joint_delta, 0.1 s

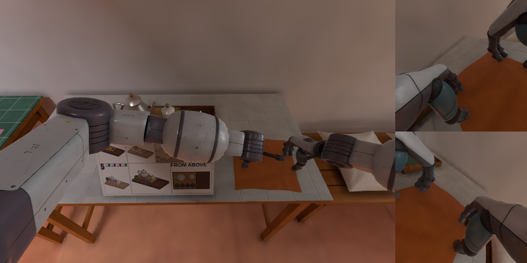R joints 67 74 -89 112 31 -40 63, 579 -391 40, 0 -1 -100, 100 6 0, 51, tips 21 22 153, 30 94 154, 6 93 155. L joints 80 12 -103 98 28 -74 91, 591 -198 42, -1 0 -100, -98 18 0, 51, tips 21 -22 153, 30 -93 154, 5 -94 155. Torso joints 547. Base. Head 0 49. Camera 135 0 724, 66 0 -75, 0 -100 0

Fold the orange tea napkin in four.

R497496501501494496507501t500500500i500500500m500500500 L498501499498498503499500t500499500i500500500m500500500 B500500500
